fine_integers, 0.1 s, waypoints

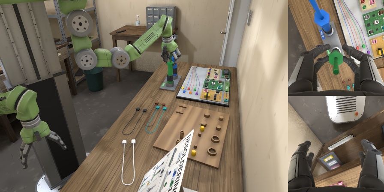R 272 -145 842, 0 0 -100, 9 100 0, 126, tips 18 -74 147, 18 74 147, -18 74 147, -18 -74 147. L 230 697 980, -3 34 -94, 100 9 0, 29, tips 19 23 146, 18 -22 147, -18 -25 147, -18 24 147. Base. Camera 959 -232 1427, -63 58 -51, 69 72 -3
27188,-14549,84162,-1352,-31380,-14,12610,1842,-7383,14668,1842,7366,14673,-1842,7366,14673,-1842,-7365,14673,22988,69668,97954,-19356,-21106,-3481,2882,1864,2258,14646,1842,-2224,14655,-1842,-2452,14695,-1842,2444,14687,0,0,0

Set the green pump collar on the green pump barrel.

27211,-14535,84158,-1349,-31383,-67,12610,1842,-7381,14669,1842,7362,14675,-1842,7362,14675,-1842,-7362,14675,23006,69662,98012,-19215,-21229,-3450,5872,1864,3729,14653,1842,-3751,14662,-1842,-1833,14136,-1842,1937,14158,35,-25,-4
